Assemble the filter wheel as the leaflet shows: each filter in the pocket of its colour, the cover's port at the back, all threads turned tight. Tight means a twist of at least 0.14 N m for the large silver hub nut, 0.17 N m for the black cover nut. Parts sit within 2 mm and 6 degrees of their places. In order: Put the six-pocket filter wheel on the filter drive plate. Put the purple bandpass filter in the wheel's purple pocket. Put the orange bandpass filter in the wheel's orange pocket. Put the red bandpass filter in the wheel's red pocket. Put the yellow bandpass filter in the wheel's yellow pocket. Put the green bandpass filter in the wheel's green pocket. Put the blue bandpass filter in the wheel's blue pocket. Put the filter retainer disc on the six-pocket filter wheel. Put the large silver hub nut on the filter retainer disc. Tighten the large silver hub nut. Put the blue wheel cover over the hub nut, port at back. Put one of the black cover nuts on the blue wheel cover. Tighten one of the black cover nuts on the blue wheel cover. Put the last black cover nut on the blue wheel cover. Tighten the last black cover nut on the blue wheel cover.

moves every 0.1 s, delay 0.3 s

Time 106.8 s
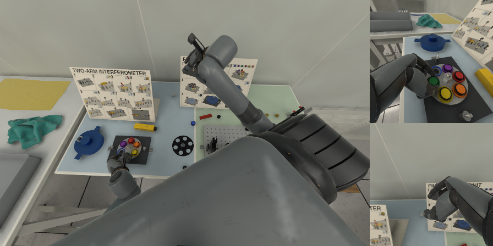C560 R506586376439577521532500595019t517522623i526571625m506544575r487540566e582605293 L425658290511579560599488497015t517476623i525434625m506455566r487458558e411601181 E472560

R552501510500513500500e514498482 L500497500e496498502
R552500509500513499500 L500487501
R551500508500513499500 L503476502500501500500i500498500m500500502r500501502
R552500506500513500500 L515471508500506500500m500501505r500501505
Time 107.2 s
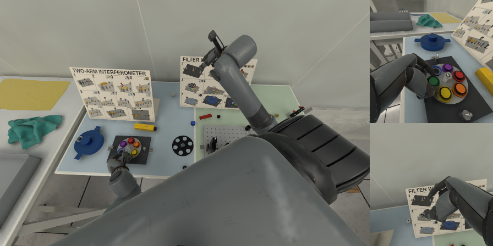C560 R528586380444576532549500587019t517522623i526571625m506544575r487540566e587604285 L425658290511580559599488498018t517478623i525432625m506455566r487458558e410601182 E472560

R552500502500513500500 L528473516500512500500m500501507r500502506e496504514
R553501498500513499500 L538483523500515500500i500499500r500501505e497509523
R552501494500513499500 L542494527500517500500m500500504r500501504e501512527
R551500490500513500500 L544499528501519500500e504513528
